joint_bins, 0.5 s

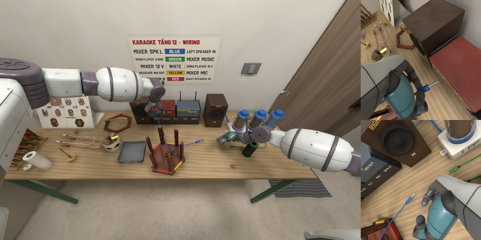R joints 55 70 -76 108 94 -32 80, 562 -231 112, -10 91 -41, 66 -24 -71, 15, tips 24 34 133, 26 82 135, 8 55 93. L joints 101 34 -113 92 78 -76 146, 730 142 173, 6 -40 -92, -14 -91 39, 0, tips 26 -43 133, 27 -70 135, 9 -56 79. Torso joints 561. Base. Head 0 45. Camera 120 0 743, 71 0 -71, 0 -100 0

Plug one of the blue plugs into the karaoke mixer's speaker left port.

128 128 128 128 128 128 128 32 128 128 128 128 128 128 128 128 128 104 135 122 118 123 151 138 0 128 128 128 128 128 128 128 128 128 128 128 128 128 128 128
